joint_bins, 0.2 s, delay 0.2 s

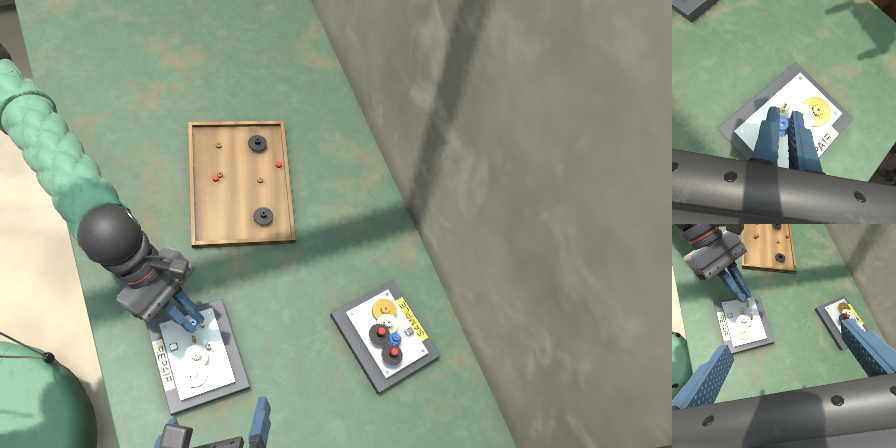R joints -19 51 30 142 -96 75 -49, 501 -382 322, 49 56 -67, 87 -30 39, 110. L joints 38 22 -71 122 -149 68 20, 543 -191 116, 29 -60 -74, -90 -43 0, 10. Torso joints 809. Camera 461 -499 1143, 34 31 -89, 85 -50 15

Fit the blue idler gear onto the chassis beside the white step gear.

128 128 128 128 128 128 128 255 127 128 128 127 127 127 128 0 128
